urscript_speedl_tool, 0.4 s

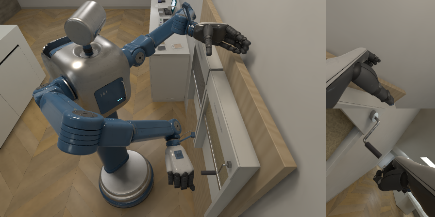R 95 860 293, 3 82 -57, 25 -56 -79, 0, tips 50 92 145, 29 60 90, 7 57 91, -14 54 83, -31 53 77. L 265 412 706, 24 15 -96, -97 9 -23, 136, tips 21 15 175, 30 -148 177, 6 -149 178, -18 -150 173, -40 -147 146. Camera 2265, 0 74 67, 100 0 0

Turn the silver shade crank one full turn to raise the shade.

speedl(in_tool([0.079, 0.017, -0.003, 0.00, 0.00, 0.00]), a=5) # right
rq_move(255) # right
set_thumb([0.000, 0.000, 0.000]) # right
set_index([0.000, 0.000, 0.000]) # right
set_middle([0.000, 0.000, 0.000]) # right
set_ring([0.000, 0.000, 0.000]) # right
set_little([0.000, 0.000, 0.000]) # right
speedl(in_tool([0.000, 0.000, 0.000, 0.00, 0.00, 0.00]), a=5) # left
rq_move(0) # left
set_thumb([0.000, 0.000, 0.000]) # left
set_index([0.000, 0.000, 0.000]) # left
set_middle([0.000, 0.000, 0.000]) # left
set_ring([0.000, 0.000, 0.000]) # left
set_little([0.000, 0.000, 0.000]) # left
